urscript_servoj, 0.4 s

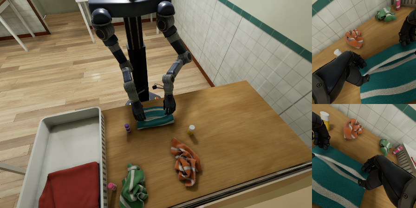R joints -53 20 53 87 -7 -60 1, 540 -82 873, 4 17 -99, 100 0 4, 30, tips 15 24 125, 21 69 126, 4 69 126, -13 70 121, -27 72 109. L joints 41 38 -84 86 15 -57 52, 542 84 873, 3 -17 -98, -100 0 -3, 29, tips 15 -26 124, 21 -69 125, 4 -69 125, -12 -69 121, -28 -71 109. Torso joints 669. Base. Camera 1078 -125 1733, -58 15 -80, 26 96 -1
servoj([-0.9315, 0.3570, 0.9184, 1.5179, -0.1305, -1.0454, 0.0235]) # right
rq_move(174) # right
set_thumb([0.015, 0.024, 0.125]) # right
set_index([0.021, 0.069, 0.126]) # right
set_middle([0.004, 0.069, 0.126]) # right
set_ring([-0.013, 0.070, 0.121]) # right
set_little([-0.027, 0.072, 0.109]) # right
servoj([0.7092, 0.6690, -1.4686, 1.5068, 0.2697, -0.9965, 0.9151]) # left
rq_move(179) # left
set_thumb([0.015, -0.026, 0.124]) # left
set_index([0.021, -0.069, 0.125]) # left
set_middle([0.004, -0.069, 0.125]) # left
set_ring([-0.012, -0.069, 0.121]) # left
set_little([-0.028, -0.071, 0.109]) # left
set_torso([0.669])
set_base([0.000, 0.000, 0.0000])

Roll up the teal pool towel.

servoj([-1.0366, 0.2238, 0.9310, 1.5997, -0.0887, -1.0703, 0.1328]) # right
set_thumb([0.015, 0.023, 0.125]) # right
set_index([0.021, 0.070, 0.125]) # right
set_middle([0.004, 0.070, 0.125]) # right
set_ring([-0.013, 0.069, 0.122]) # right
set_little([-0.028, 0.071, 0.109]) # right
servoj([0.8304, 0.5876, -1.5657, 1.5932, 0.2225, -1.0284, 0.9006]) # left
rq_move(177) # left
set_thumb([0.015, -0.025, 0.124]) # left
set_little([-0.028, -0.072, 0.109]) # left
set_base([0.000, 0.000, 0.0001])
